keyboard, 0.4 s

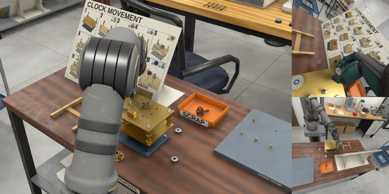R -46 586 868, 2 100 -2, 0 2 100, 22, tips 14 22 104, 20 58 106, 5 55 105. Base. Camera 702, 0 57 82, 100 1 0

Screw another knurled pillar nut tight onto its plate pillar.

> d1 r2 w2 q46
